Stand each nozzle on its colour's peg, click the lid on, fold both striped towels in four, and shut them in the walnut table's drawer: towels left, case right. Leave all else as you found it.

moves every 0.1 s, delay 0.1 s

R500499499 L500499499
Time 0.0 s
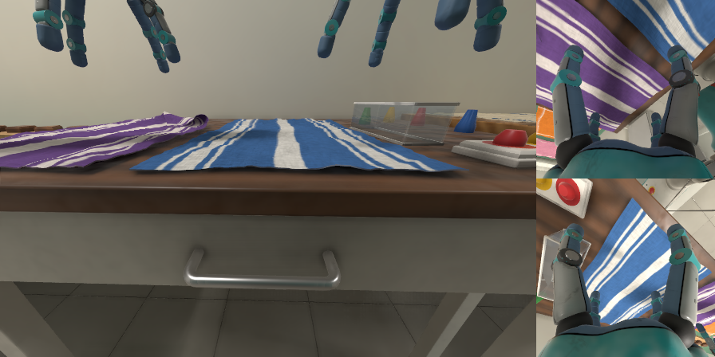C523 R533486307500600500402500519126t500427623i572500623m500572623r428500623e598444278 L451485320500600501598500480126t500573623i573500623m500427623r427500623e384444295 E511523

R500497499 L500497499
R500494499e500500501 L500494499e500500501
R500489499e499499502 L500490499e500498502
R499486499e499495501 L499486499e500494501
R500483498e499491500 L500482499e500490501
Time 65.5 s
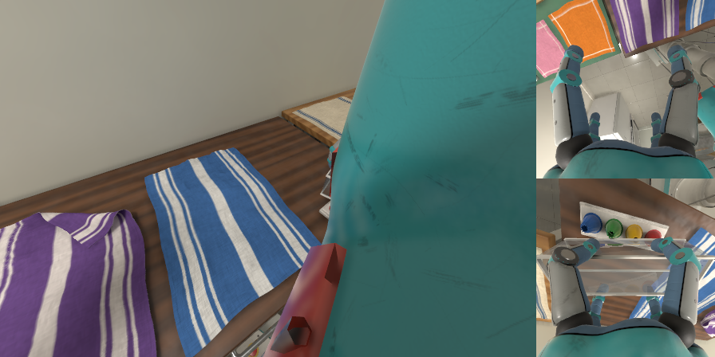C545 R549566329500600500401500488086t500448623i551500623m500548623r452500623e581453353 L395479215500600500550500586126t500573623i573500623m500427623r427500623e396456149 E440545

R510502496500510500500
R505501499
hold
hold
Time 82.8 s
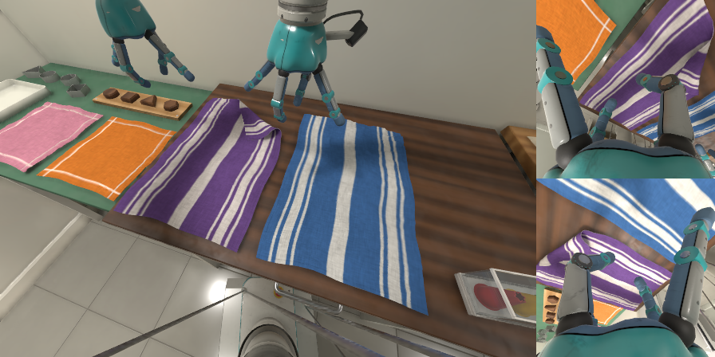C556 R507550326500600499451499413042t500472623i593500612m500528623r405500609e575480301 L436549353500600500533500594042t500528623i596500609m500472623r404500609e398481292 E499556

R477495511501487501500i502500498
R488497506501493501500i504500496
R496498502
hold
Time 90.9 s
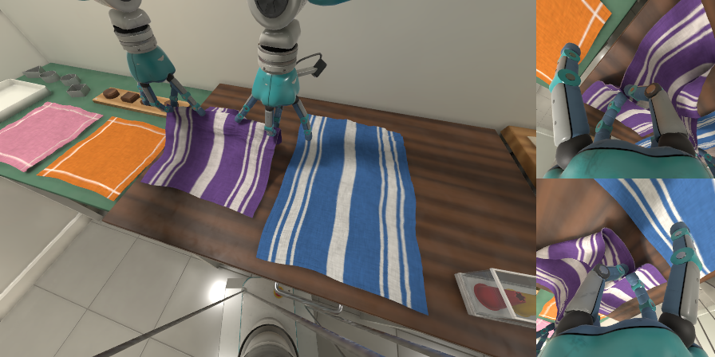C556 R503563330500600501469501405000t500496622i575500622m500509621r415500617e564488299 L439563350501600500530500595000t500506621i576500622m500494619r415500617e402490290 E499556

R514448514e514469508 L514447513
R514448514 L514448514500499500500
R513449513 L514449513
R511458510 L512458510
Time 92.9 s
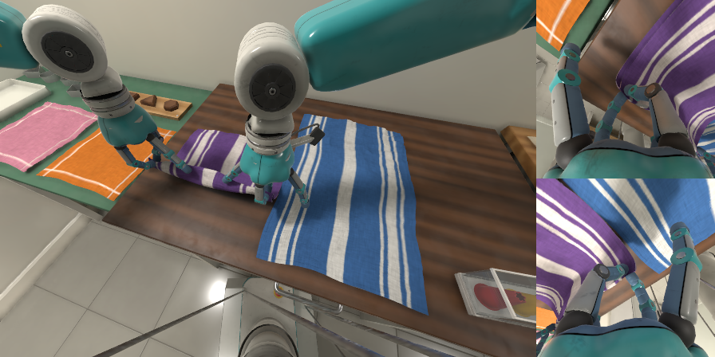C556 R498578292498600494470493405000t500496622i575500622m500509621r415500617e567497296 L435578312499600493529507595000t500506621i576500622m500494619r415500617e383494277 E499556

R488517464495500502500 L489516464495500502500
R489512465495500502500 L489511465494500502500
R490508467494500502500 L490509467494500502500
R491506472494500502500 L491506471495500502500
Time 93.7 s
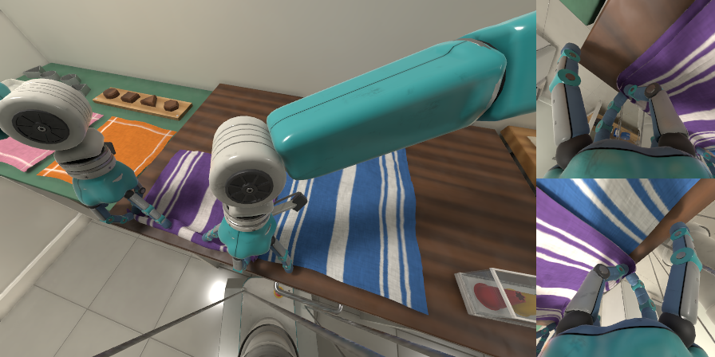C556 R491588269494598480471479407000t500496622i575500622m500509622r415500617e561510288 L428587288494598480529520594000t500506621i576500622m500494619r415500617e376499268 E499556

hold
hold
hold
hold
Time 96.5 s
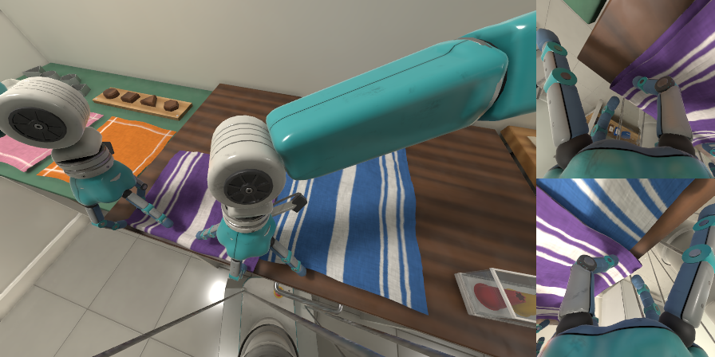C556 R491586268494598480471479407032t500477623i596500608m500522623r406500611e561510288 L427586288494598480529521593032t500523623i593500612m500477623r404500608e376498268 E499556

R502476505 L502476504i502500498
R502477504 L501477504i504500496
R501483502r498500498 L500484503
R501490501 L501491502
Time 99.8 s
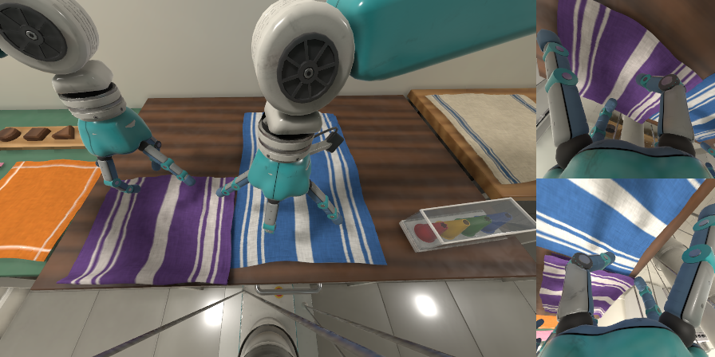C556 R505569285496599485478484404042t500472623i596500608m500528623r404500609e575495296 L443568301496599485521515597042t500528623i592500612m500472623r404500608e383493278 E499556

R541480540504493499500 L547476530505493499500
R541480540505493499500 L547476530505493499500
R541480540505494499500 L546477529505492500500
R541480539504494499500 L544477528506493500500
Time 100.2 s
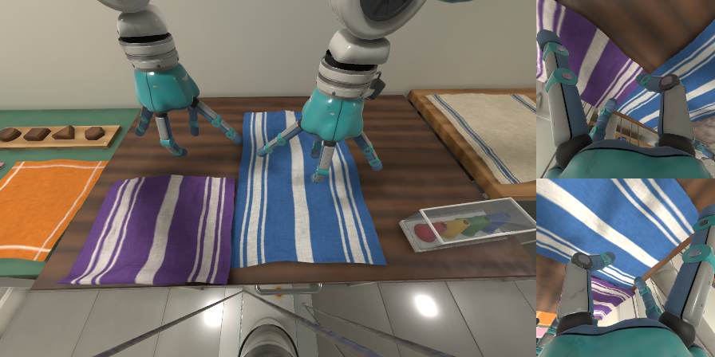C556 R523560302498600491487490401042t500472623i596500608m500528623r404500609e591484297 L463558315499600492510508599042t500528623i592500612m500472623r404500608e399492288 E499556

R540480539504494499500 L537480524505494499500
R539481538504494499500 L529485518504495499500
R533484532504495500500 L518490511
R526487524503496500500 L509494505501499500500
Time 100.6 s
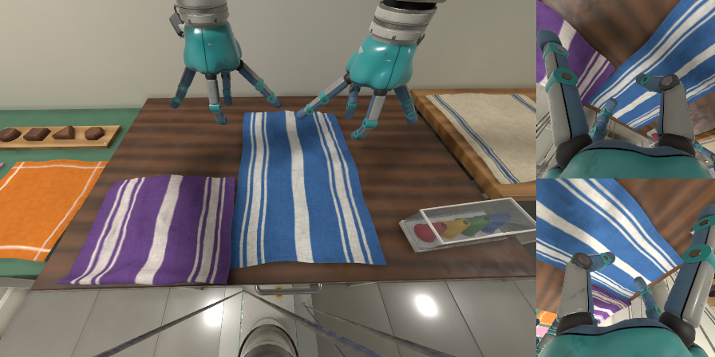C556 R540552320500600496496496400042t500472623i596500608m500528623r404500609e602476295 L479550326500600499501501600042t500528623i592500612m500472623r404500608e415489295 E499556

R516491515502497499500 L503497501
R508494508
hold
L500499499
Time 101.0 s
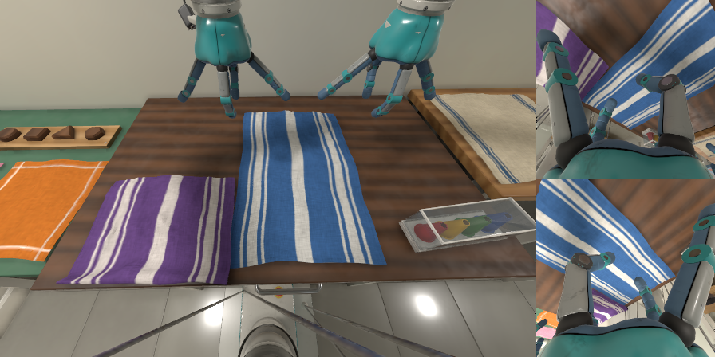C556 R548549328500600499501499400042t500472623i596500608m500528623r404500609e606472293 L482549327500600500500500600042t500528623i592500612m500472623r404500608e417488295 E499556

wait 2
R500499499
hold
R501501499 L500500499
R501504498 L500503498
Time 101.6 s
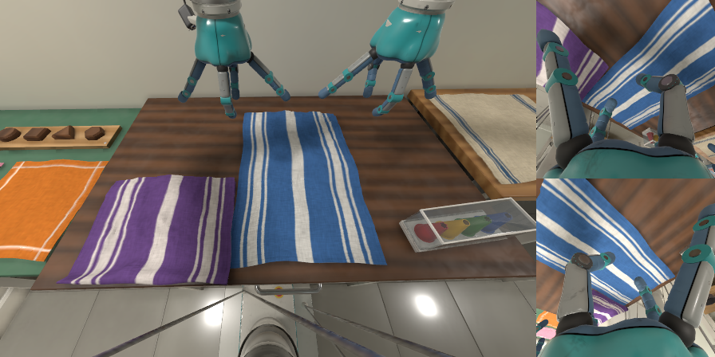C556 R548549328500600499501499400042t500472623i596500608m500528623r404500609e606472293 L482549327500600500500500600042t500528623i592500612m500472623r404500608e417488295 E499556

R501512497 L500512497
R503523496e499510499 L501523495501499499500
R505532495 L502532494
R505538495501499501500 L502538493500499500500
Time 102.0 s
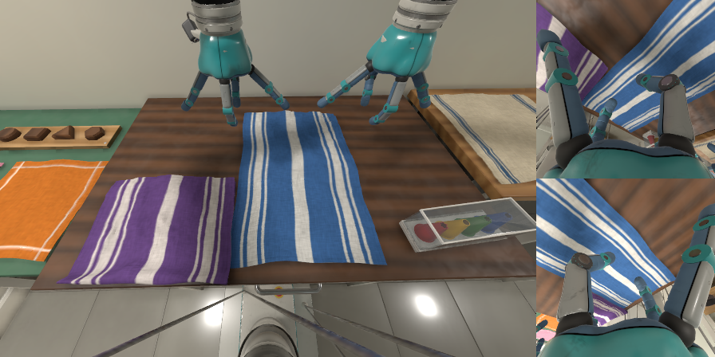C556 R549555327500600499501499400042t500472623i596500608m500528623r404500609e606475293 L482554327500600500499500600042t500528623i592500612m500472623r404500608e418491294 E499556

R505541494 L502541493
R506542493 L502542492
R505540494 L501540493
R504538495 L501537494
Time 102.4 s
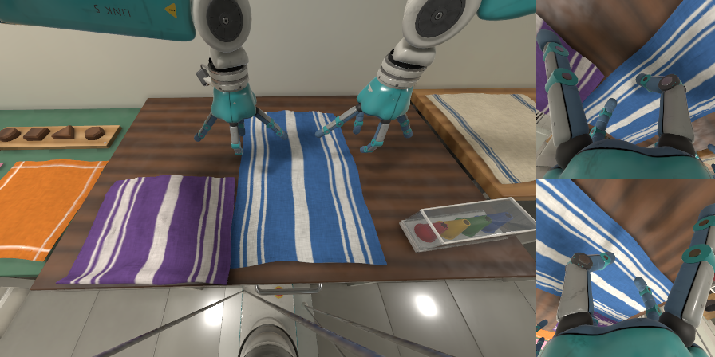C556 R551572325500600500502500400042t500472623i596500608m500528623r404500609e605485291 L483572324500600500498500600042t500528623i592500612m500472623r404500608e421500291 E499556

R503532496 L501531496
R502526497 L501525497
R500519499 L501518498
R500513499 L500511499
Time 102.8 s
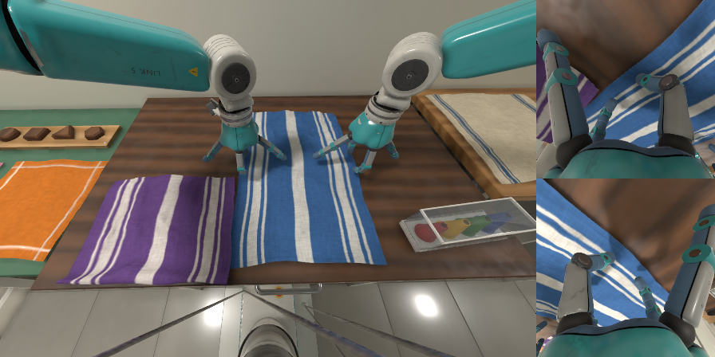C556 R552587324500600500502500400042t500472623i596500608m500528623r404500609e602494289 L483587323500600500498500600042t500528623i592500612m500472623r404500608e426507287 E499556

R500506500 L500506499
R500503499 L500503499
hold
L499502499500499500500
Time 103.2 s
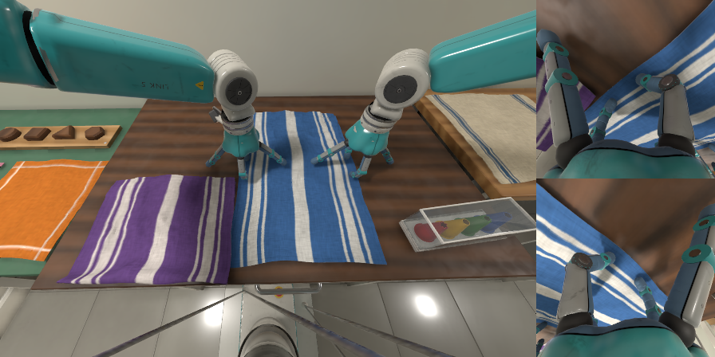C556 R552591324500600500502500400042t500472623i596500608m500528623r404500609e600497289 L484590323500600500498500600042t500528623i592500612m500472623r404500608e428508287 E499556

hold
hold
Rt500504500m500497500 L499502499500500500500t500496500m500504500
Rm500496500
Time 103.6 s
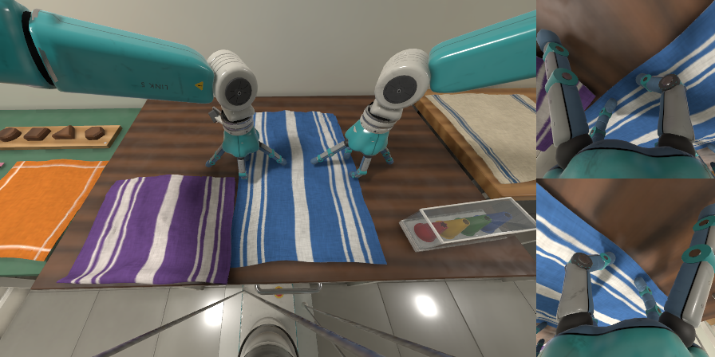C556 R552591324500600500502500400041t500472623i596500608m500527623r404500609e600497289 L484590323500600500498500600042t500528623i592500612m500473623r404500608e427508287 E499556

Rt500504500 Lt500496500m500504500
Rt500504500m500496500 Lt500496500m500504500
Rt500504501m500497501 L499502499t500496501m500504501
Rt500504501m500497501 Lt500496501
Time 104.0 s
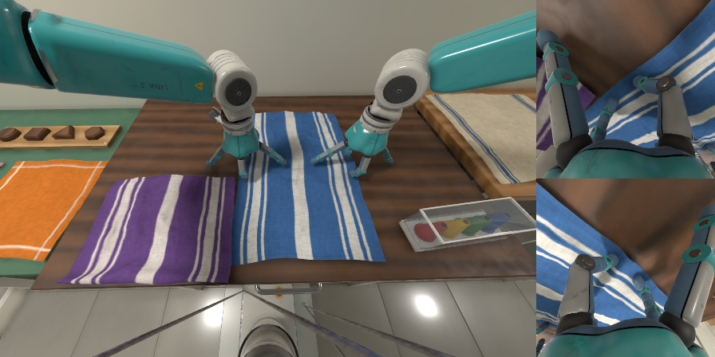C556 R552591324500600501502501400032t500478623i596500608m500523622r404500609e600497289 L484590323501600501498499600032t500522623i592500612m500477622r404500608e427508287 E499556

Rt500504500m500496500 Lt500496500m500504500
Rt500505500m500495500 Lt500495500m500505500
Rt500505500 Lt500495500
Rt500505500m500495500 Lt500496500m500504500
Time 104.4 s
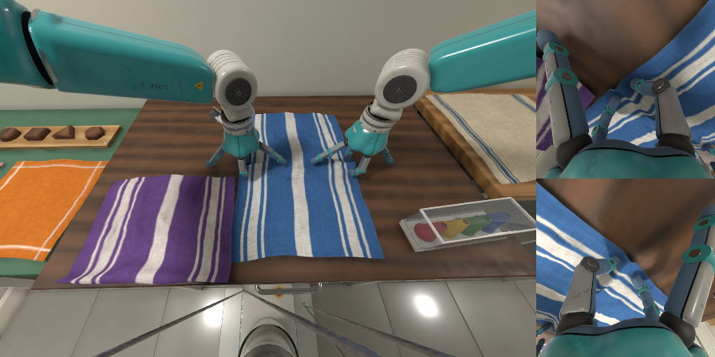C556 R552591324500600501502501400025t500482623i596500608m500521623r404500609e600496289 L484590323501600501498499600022t500517623i592500612m500481623r404500608e427508287 E499556

Rt500505500m500495500 Lt500496500m500504500
Rt500505500m500495500 L499502499t500496500m500504500
Rt500505500m500495500 Lt500496501m500504501
Rt500504500m500496500 Lt500497501m500503501
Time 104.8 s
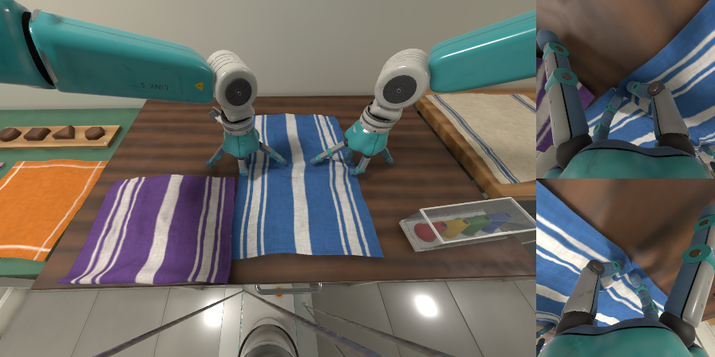C556 R552591324499600500502500400013t500489623i596500608m500516623r404500609e600497289 L484590323501600501498499600012t500511622i592500612m500486622r404500608e427508287 E499556

Rt500504500m500496500 Lt500496501m500504501
Rt500504500m500496500 Lt500496500m500504500
Rt500504501m500496501 Lt500495500m500505500
Rt500504500m500501500 Lt500500499m500506500
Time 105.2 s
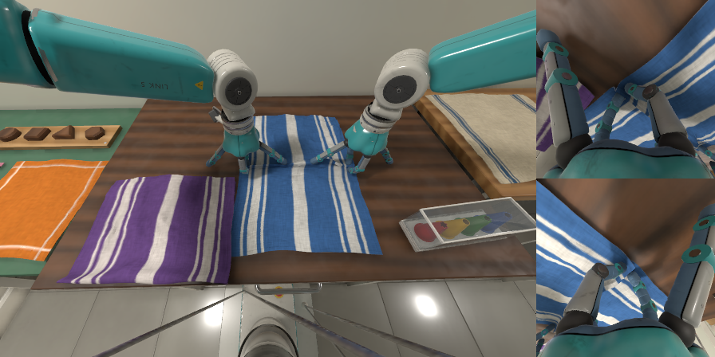C556 R552591324499600500502500400006t500493623i596500608m500513623r404500609e600497289 L484590323501600501498499600005t500508624i592500612m500489624r404500608e427508287 E499556

Rt500511493i498500502m500483491r501500500 Lt500493496m500511495r501500501
Rt500522483i495500504m500468476r503500502 Lt500481487i501500499m500526481r504500504
Rt500528475i495500504m500460464r505500504 Lt500472478i499500501m500534467r505500504
Ri495500504r505500504 Lt500471476i496500503m500537463r505500504
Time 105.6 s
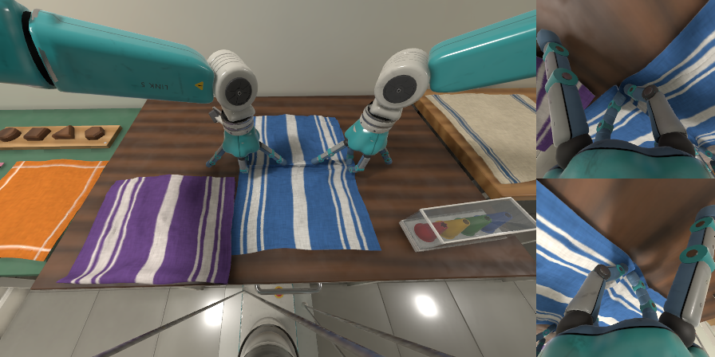C556 R552591324499600501502501400002t500496622i593500611m500511622r408500612e600496289 L484590323501600500498500600000t500506623i592500613m500492623r406500610e427508287 E499556

Ri495500504m500462466r504500503 Li496500503r505500504
Ri495500504r504500503 Li496500503r505500504
Ri494500504 Li496500503r506500504
Ri494500504 Lr506500504
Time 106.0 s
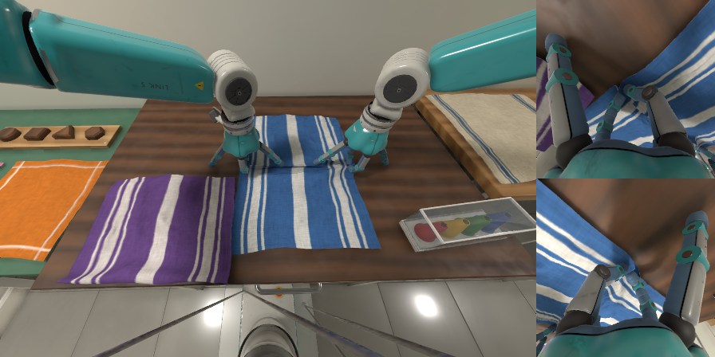C556 R552590324499600501502501400001t500496622i588500615m500511622r414500617e600496289 L484590323501600500498500600000t500505622i587500616m500492623r411500615e427508287 E499556

Ri494500504 Lr505500503
Ri494500503r501500501 Lr505500503
Ri496500502 Lr505500503
R502501498 L499500499
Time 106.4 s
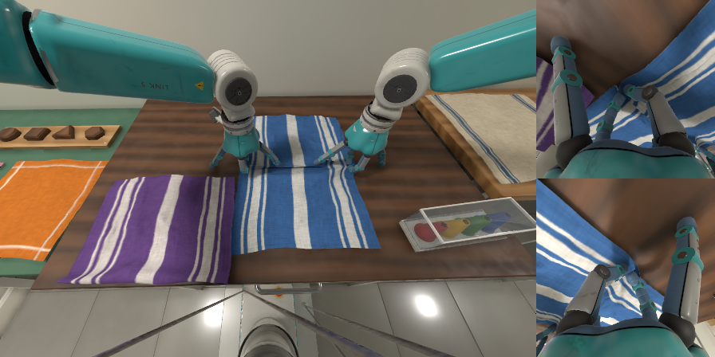C556 R552590324499600501502501400001t500496622i581500620m500511622r415500617e600496289 L484590323501600500498500600000t500505622i585500618m500492623r418500619e427508287 E499556

R501498498i497500501 L499497499
R501490498 L499490499
R500482499i497500501 L500481500
R498473500i498500501m500465467e505483505 L500473501r501500500
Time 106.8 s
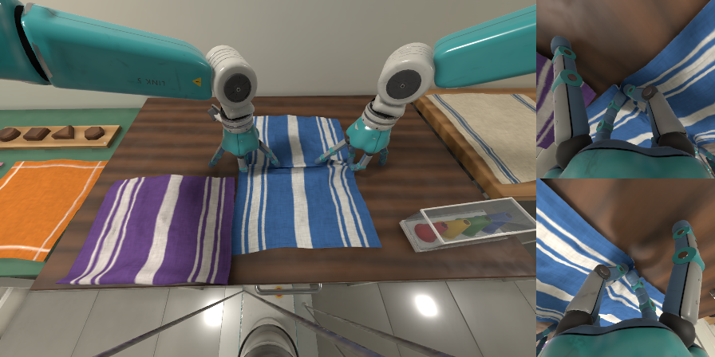C556 R552588324500600500502500400000t500496622i577500621m500509621r415500618e601495289 L484587322500600500498500600000t500505622i585500618m500492623r420500620e426508287 E499556

R495465502500499500500e505478506 L499467502
R492460505e503477507 L494462504r501500500
R487457508 L489457507r502500501
R483453510 L484454511r503500501
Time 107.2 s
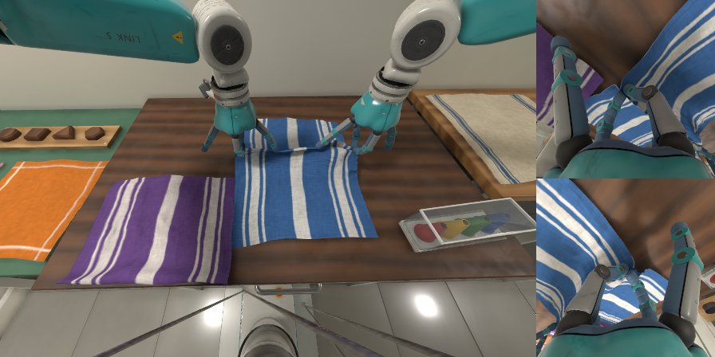C556 R549574326499600500502500400000t500496622i576500622m500509621r415500618e603487291 L482573324500600500498500600000t500505622i585500618m500492623r422500621e421501290 E499556

R480450512 L480451513500499500500
R479450513 L479450513
R478450513 L479450513
R478449513 L479450514
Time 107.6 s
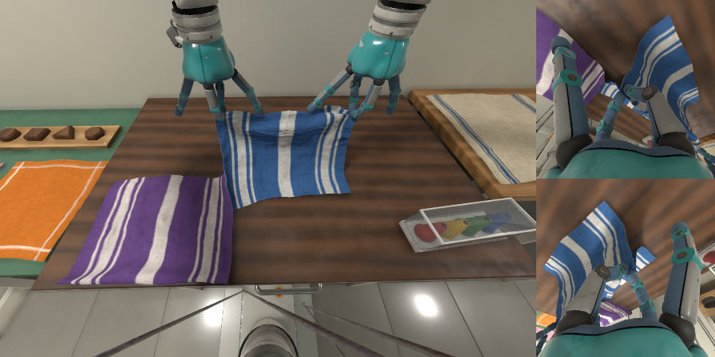C556 R541553331500600500502500400000t500496622i576500622m500509621r415500618e600477296 L474553329501600501497499600000t500505622i585500618m500492623r425500622e412491293 E499556

R479450513e483473510 L479451513
R480457511 L481458511
R483468507 L483467508
R488486501 L488486501
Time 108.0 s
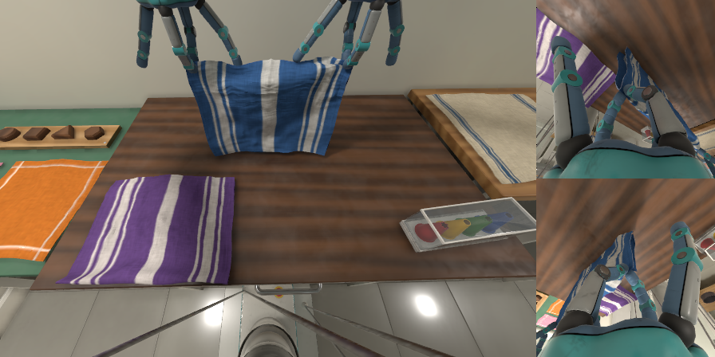C556 R532533337500600500502500400000t500496622i576500622m500509621r415500618e593466300 L465533335501600500497500600000t500505622i585500618m500492623r425500622e405479295 E499556

R493505494 L494504493
R497521484 L497521483
R500530475499499500500 L500530475499500500500
R501535467 L501535466
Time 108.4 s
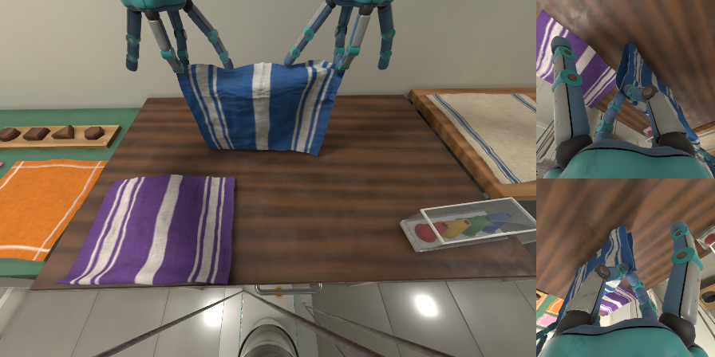C556 R529537333500600500502500400000t500496622i576500622m500509621r415500618e591467300 L462537331500600500497500600000t500505622i585500618m500492623r425500622e401479293 E499556

R501536462499500500500 L501536461498500500500
R500536458 L501536458
R501536457498500500500 L501536457498500500500
R501536458498500500500 L501536457498500500500
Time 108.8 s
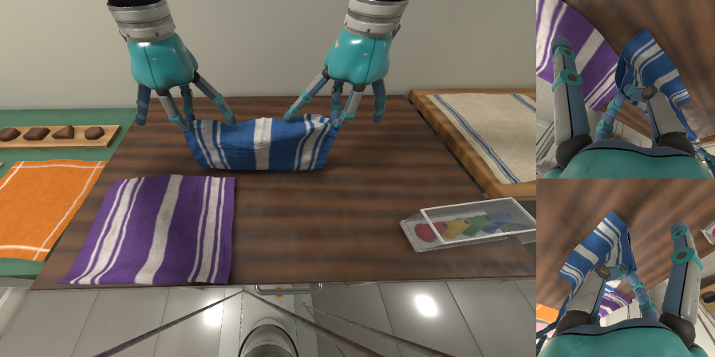C556 R529554316500600498503498400000t500496622i576500622m500509621r415500618e594476298 L463554315500600498497502600000t500505622i585500618m500492623r425500622e397489288 E499556

R500536458498500500500 L502535457
R500536458 L501535457498500500500
R500535458499500500500 L501535458498500499500
R501533458498500500500 L501533458498500499500
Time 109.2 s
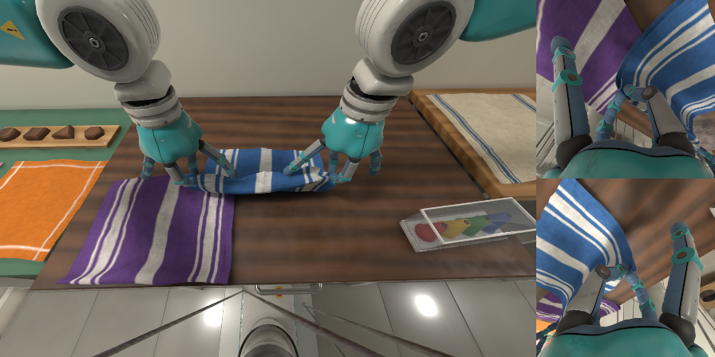C556 R530570299500600495503495400000t500496622i576500622m500509621r415500618e596487295 L463570297500600495497505600000t500505622i585500618m500492623r425500622e395500282 E499556

R501530459497500500500 L502530458497500500500
R501523461496500500500 L502523460496500500500
R501516462495500500500 L501516462495500500500
R500510463494500500500 L500510463494500500500
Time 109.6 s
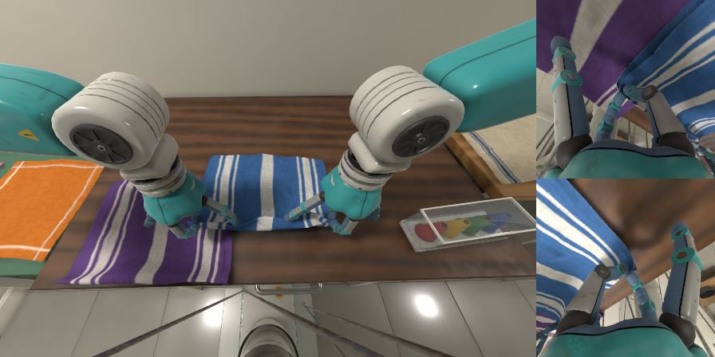C556 R530582281500600490503490401000t500496622i576500622m500509621r415500618e595498291 L464582279501600490497510599000t500505622i585500618m500492623r425500622e395510275 E499556

R500507464494500500500 L501506464494500500500e500509491
R501504469494500500500 L501504469494500500500
R501503475495500500500 L501503475495500500500
R500502484497500500500 L500502484497500500500
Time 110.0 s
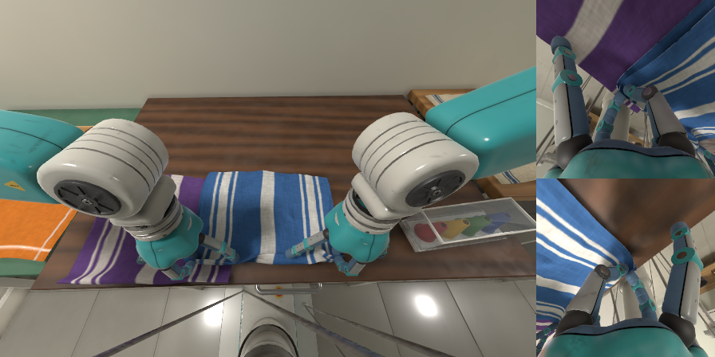C556 R531585267500598482503482402000t500496622i576500622m500509621r415500618e595504287 L465585265501598482497518598000t500505622i585500618m500492623r425500622e394514271 E499556

R500501491498500500500 L500500492498500500500
L500499496
hold
hold
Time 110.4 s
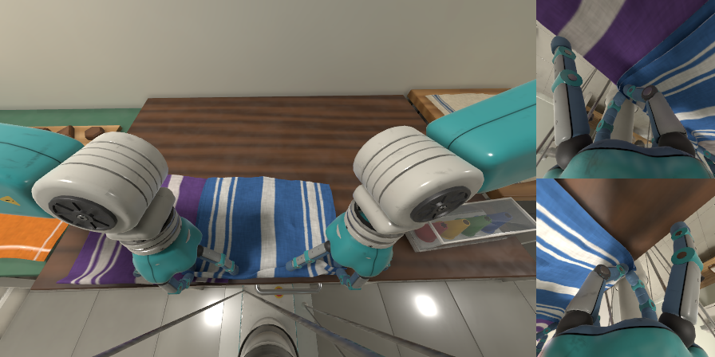C556 R531586263500598479503479402000t500496622i576500622m500509621r415500618e595505286 L465586262501598479497521598000t500505622i585500618m500492623r425500622e394516270 E499556

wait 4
R500498500
hold
R500499500
hold
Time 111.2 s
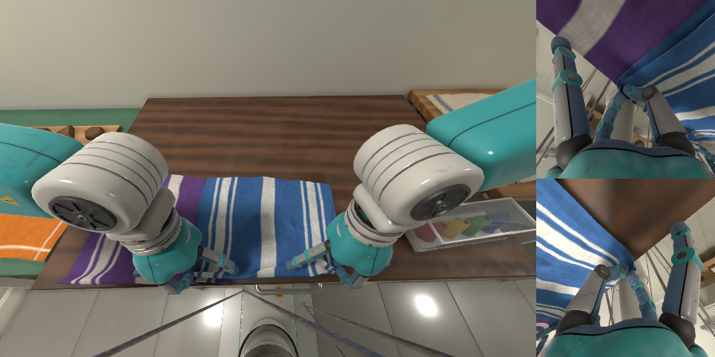C556 R531586264500598479503479402000t500496622i576500622m500509621r415500618e595505286 L465586262501598479497521598000t500505622i585500618m500492623r425500622e394516270 E499556

hold
Rt500527477m500465468 Lt500473477m500537464
Rt500518485i505500497m500473479r497500498 Lt500482485i503500498m500528476r494500498
Rt500499496i512500494m500494495r495500496 Lt500501496i504500497m500506493r486500492
Rt500484500i516500491m500511501r490500492 Lt500515501i509500493m500488500r485500491
Rt500483501i513500491m500515502 Lt500517502m500484502
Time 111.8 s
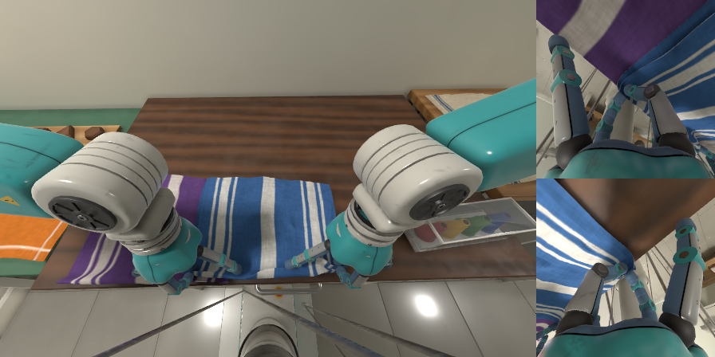C556 R531586264500598479503479402001t500493621i584500618m500507620r413500616e595505286 L465586262501598479497521598001t500507621i587500616m500493621r416500618e394516270 E499556

Rt500484502m500516504r492500493 Lt500516502i508500494m500483503r490500492
Rt500494501m500508502r494500495 Lt500506501i506500495m500492502
Rm500502501r495500495 Lt500501500i503500497m500498500
Rt500501500i504500497r497500497 Li502500498
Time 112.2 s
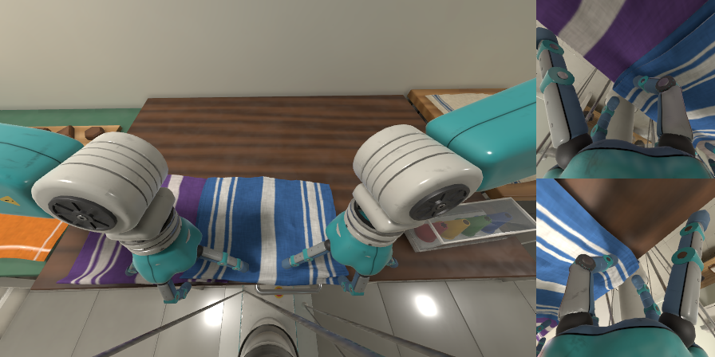C556 R531586264500598479503479402031t500477623i590500614m500522623r407500611e595505286 L465586262501598479497521598032t500523623i595500610m500478623r405500609e394516270 E499556

Rr497500497 Lt500499500
Rt500501500r498500498
Ri503500497r498500498 Li501500499
Ri503500497
Ri503500497
R500498500r498500498 L500498500
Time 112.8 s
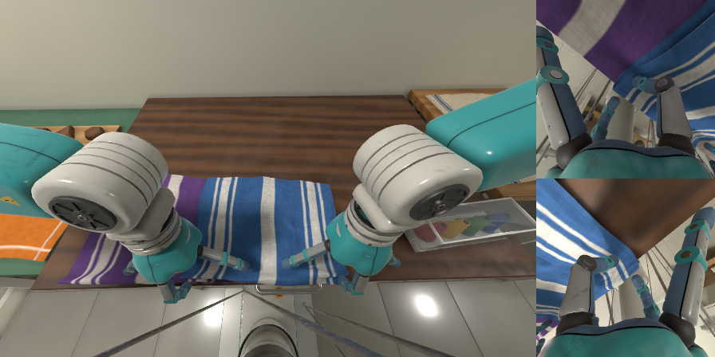C556 R531586264500598479503479402030t500478623i593500612m500522623r408500612e595505286 L465586262501598479497521598030t500522623i596500609m500478623r404500608e394516270 E499556

R500495500r498500498 L499495501
R500490502t500496500m500504500r496500496 L499490502t500504500m500496500
R502483505501500499500 L500482506501501500500
R505476509502500499500 L502475511502502500500t500504500m500496500
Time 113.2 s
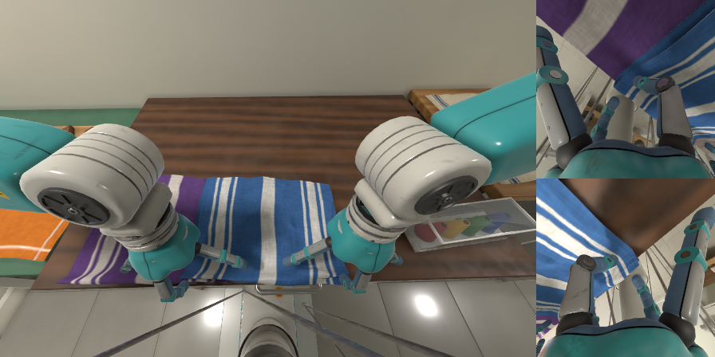C556 R531583265500598480503480402033t500476623i593500611m500523623r408500613e596504287 L465583263501598479497521598034t500524623i596500608m500477623r404500608e394515270 E499556

R511473516506500500500 L506472518504505500500t500504500m500495500
R518475523509501500500 L509471526506508499500
R526479530512501500500 L514473532508511499500
R531482533515500500500 L517476535510512499500m500499500
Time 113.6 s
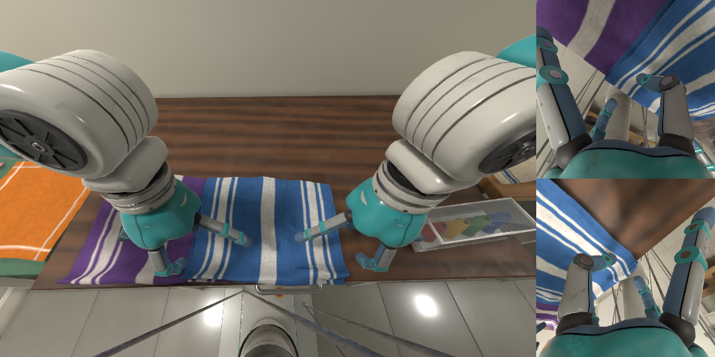C556 R537573273500599489502489401037t500475623i593500611m500526623r408500612e601495289 L467572272500599486506514599043t500528623i596500608m500472623r404500608e395509276 E499556

R529486530514500500500 L516481533509511499500
R524489524512500500500 L514485527508510499500
R515493515508500500500 L509490517505507499500
R508496508504500500500 L504494509503503500500
